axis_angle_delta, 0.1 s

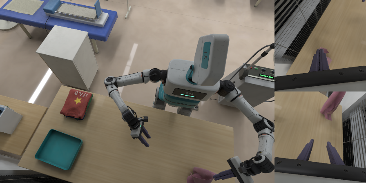R 467 -209 1029, 31 56 -77, 94 -5 34, 51. L 598 202 1099, 33 -47 -82, -85 -52 -5, 2. Base. Camera 664 -266 2100, -45 -7 -89, -20 98 2

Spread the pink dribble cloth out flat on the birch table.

right position: 0.0 0.0 0.0
left position: -1.6 -1.2 2.8; rotation: 0.05 -0.21 -0.98 7.2; gripper: 0.0
